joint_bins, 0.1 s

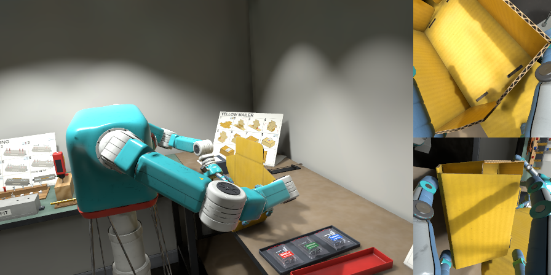R joints 48 57 -59 86 130 -63 -42, 442 -185 922, -17 81 -56, 61 53 59, 126, tips 0 -72 123, 72 0 123, 0 72 123, -73 0 123. L joints 45 39 -60 109 64 -58 80, 403 45 877, 12 -57 -81, -98 -19 -1, 126, tips 0 86 116, 97 0 107, 0 -81 118, -88 0 113. Torso joints 491. Base. Camera 27 -1158 1461, 26 93 -26, 95 -29 -8

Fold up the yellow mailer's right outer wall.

137 129 121 139 114 134 147 255 128 128 128 128 128 128 128 128 128 128 128 128 128 128 128 128 128 128 128 255 128 128 128 128 128 128 128 128 128 128 128 128 128 128 128 128
